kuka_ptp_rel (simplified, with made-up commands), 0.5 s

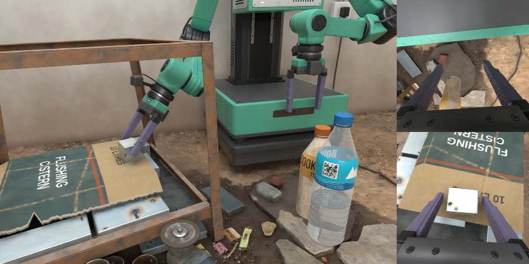R joints -29 13 14 100 -22 -57 -106, 288 -506 178, 23 -60 -76, -93 -36 1, 76. L joints 35 27 -87 124 36 -97 92, 270 -1 235, 0 0 -100, 0 100 0, 80. Torso joints 222. Camera 993 -455 471, -92 18 -36, 20 98 -3

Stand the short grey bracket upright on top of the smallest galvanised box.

R: PTP_REL {A1 -5.84, A2 -3.99, A3 -0.54, A4 6.15, A5 -8.19, A6 3.41, A7 4.20}
